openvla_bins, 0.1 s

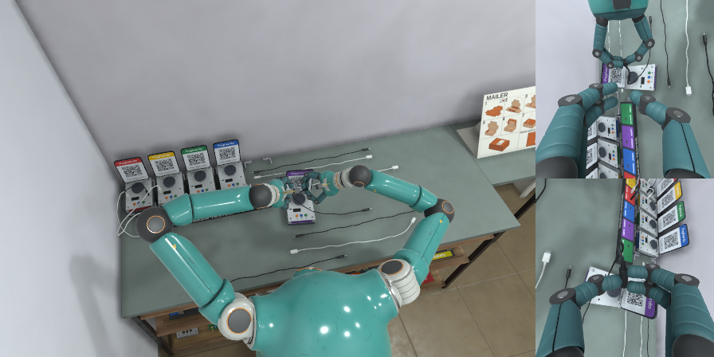R 136 41 1391, -71 21 67, -29 -96 -1, 5, tips 0 -12 128, 12 10 131, -12 9 131. L 70 47 1297, 40 -2 92, 10 100 -2, 16, tips 0 16 144, 12 -18 146, -12 -17 146. Base. Camera 1388, -1 -59 -80

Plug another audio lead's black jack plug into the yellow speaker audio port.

129 128 128 130 124 134 0 128 128 128 128 128 128 128 128 128 128 125 131 118 134 119 30 128 128 128 128 128 128 128 128 128 128 128 128
